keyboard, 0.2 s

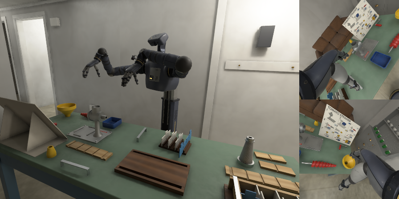R -466 145 1264, 0 100 0, -73 0 -68, 96, tips 15 -12 123, 21 106 124, 4 106 125, -13 107 122, -28 104 102. L -124 159 1018, 0 100 0, 73 0 68, 96, tips 15 12 123, 21 -106 124, 4 -106 125, -13 -107 122, -28 -104 102. Base. Camera 487, 1 25 97, 100 -3 0

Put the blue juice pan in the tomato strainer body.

L> thumb 0 -1 0 index 0 1 0 middle 0 1 0 ring 0 1 0
